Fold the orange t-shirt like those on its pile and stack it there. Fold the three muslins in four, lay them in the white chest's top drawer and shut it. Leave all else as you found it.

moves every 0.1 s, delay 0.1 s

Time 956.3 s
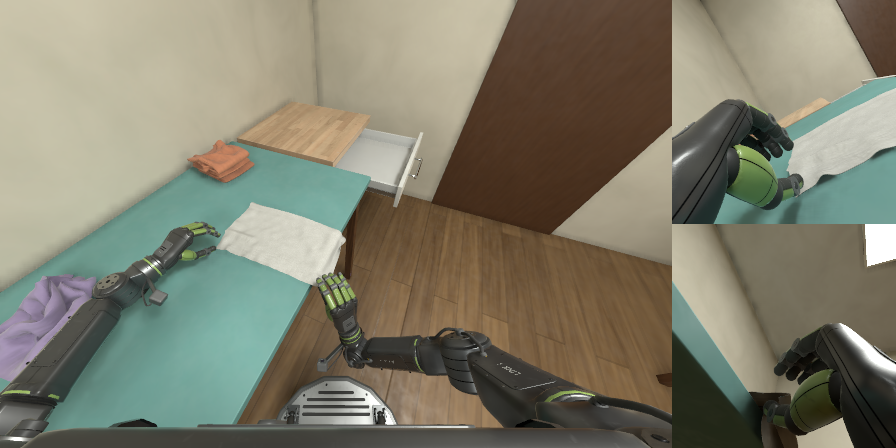C548 R490638324447474581514404478029t515523624i521565626m504569625r488568621l472590609e563622276 L410630353543566562476574438027t515474624i521432625m504432625r488432622l472430609e385605236 E500548

R501501501t500504500i500494500m500496500r500496500
R501501500t500504500i500494500m500496500r500496500
R501501499t500504500i500494500m500496500r500496500
R501502500t499504500i500494500m500496500r500496500
R501502500t499504500i500494500m500496501r500496500
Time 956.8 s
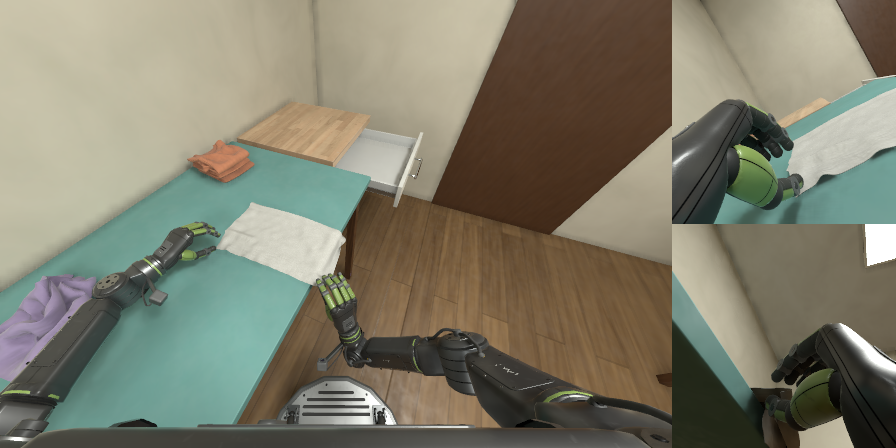C548 R490639324447474581514404478016t516529624i521557626m504563625r488562621l472590609e562623276 L410630353543566562476574438027t515474624i521432625m504432625r488432622l472430609e385605236 E500548

R501501500t500504500i500493499m500496500r500496500
Rt500504500i500493498m500495500r500496500
Rt500504500m500494500r500496500
Rt500504500m500495500r500496500
Rt500505500m500495500r500496500
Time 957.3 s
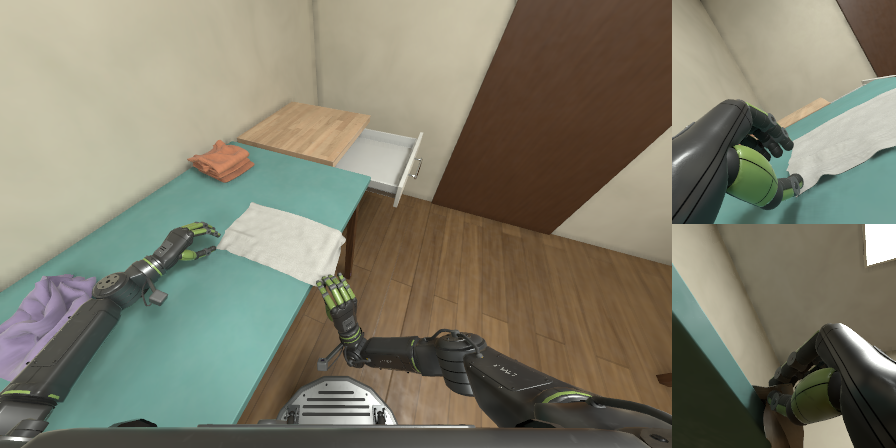C548 R490639324447474581514404478003t515534625i521548625m504556625r488557621l472590609e561623275 L410630353543566562476574438027t515474624i521432625m504432625r488432622l472430609e385605236 E500548

Rt500506500m500494500r500495500
Rt500506500m500495500r500495500
Rt500508499m500495499r500495500
Rt500508499i499500500m500498499r500496500
Rt501512496i499496498m501497498
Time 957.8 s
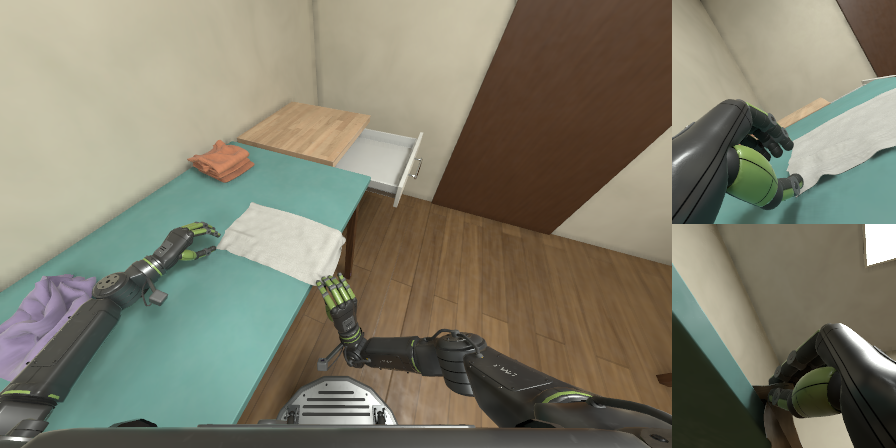C548 R490639324447474581514404478000t515537626i522550625m504549626r488550622l472590609e561623275 L410630353543566562476574438027t515474624i521432625m504432625r488432622l472430609e385605236 E500548

Rt502518493i499492497m501495497
Rt502522491i499488495m501493496
Rt502521492i499489496m500493497
hold
hold
hold
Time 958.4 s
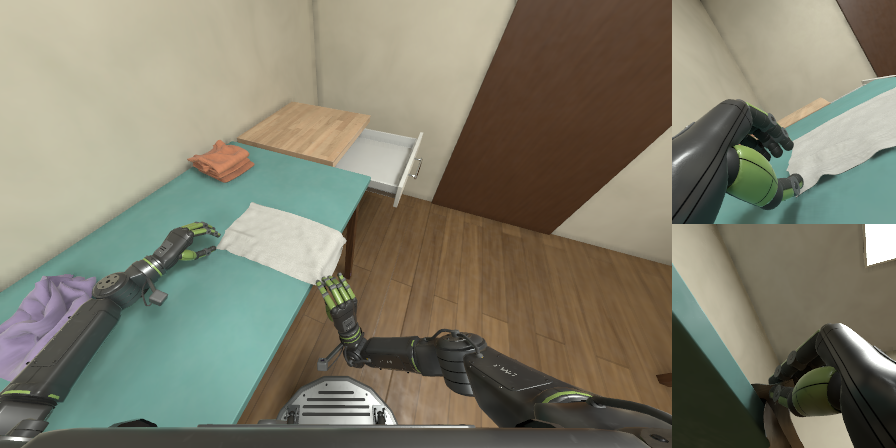C548 R490639324447474581514404478000t515540625i522550626m503549626r488547622l472590609e561623275 L410630353543566562476574438027t515474624i521432625m504432625r488432622l472430609e385605236 E500548

R500495500497500497500 L502499497
R501491500493500495500 L504499494
R502486501490501493500 L506498491500500501500e503503491
R501483501488502492500 L507498489e504504489
R501481501486502492500 L508498490e503503490
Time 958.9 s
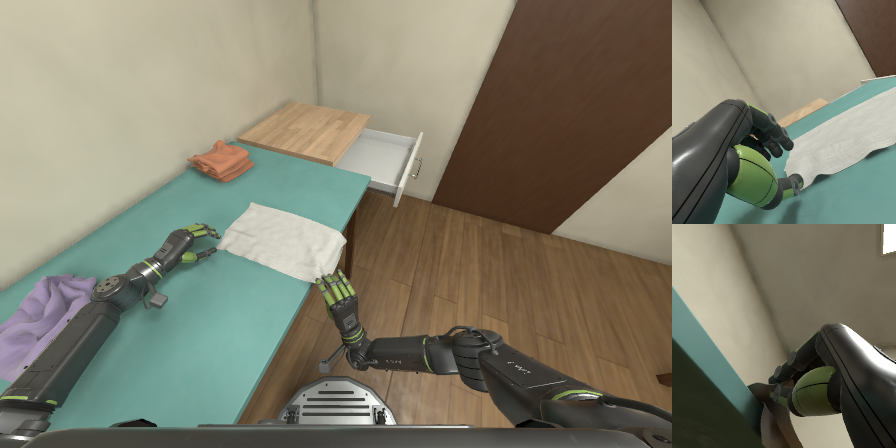C548 R490637325447485583507401487000t515541625i522550626m503548626r488547622l472590609e570621277 L411630351543566562475574438027t515474624i521432625m504432625r488432622l472430609e386606233 E500548

R501481502486501492500 L508499491
R501481503486501493500 L509500491
R501481504486502493500 L510500492
R500481505485503493500 L511500493
R499481506485503494500 L511500493
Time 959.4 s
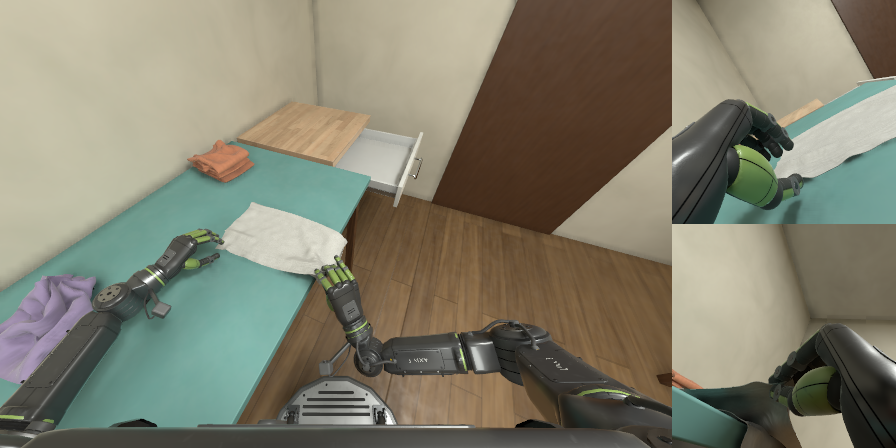C548 R490628326450517585492401515000t515541625i522551626m503549626r488547622l472590609e586615277 L416630346542566562475574438027t515474624i521432625m504432625r488432622l472430609e387607228 E500548

R499481507485503495500i498488495 L512501493
R499480508485503495500e504493507 L512502494
R499480509485503495500e501493510 L513502495
R498480511485504496500e497494511 L515502495
R498480512485504497500e492493514 L516502495
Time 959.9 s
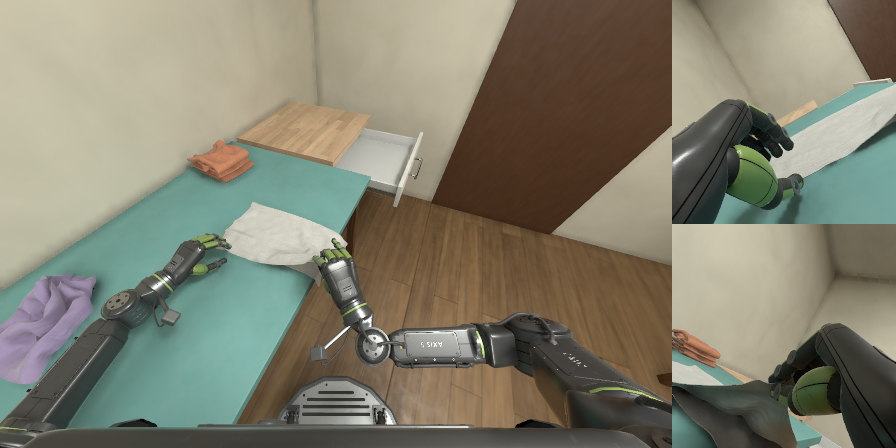C548 R489619331458546578483411543000t516542625i522552626m503549626r488547622l472590609e590611280 L422631343542566562475574438027t515474624i521432625m504432625r488432622l472430609e389608225 E500548

R498481513485504497500 L516502496
R498485511488503498500 L514502497
R499489507492502499500 L511501498
R500494503496501500500
R501498500 L502499499
